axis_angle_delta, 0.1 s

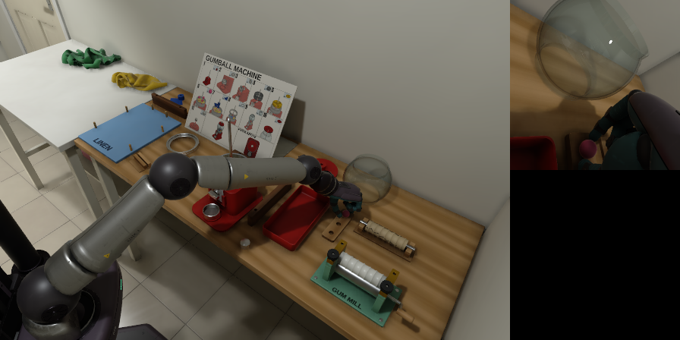R 803 207 28, 15 -14 -98, 98 13 14, 13, tips 14 26 124, 15 65 126, 7 43 74, -10 40 66, -21 39 60. Base. Camera 416 -434 823, 13 73 -67, 99 -17 0

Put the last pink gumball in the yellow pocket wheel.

position: 0.0 0.0 -0.1; rotation: -0.07 -1.00 0.04 0.1; gripper: 1.0; thumb: 0.1 0.0 0.0; index: 0.0 -0.3 0.0; middle: 0.0 0.0 0.0; ring: 0.0 0.0 -0.1; little: 0.0 0.0 0.0
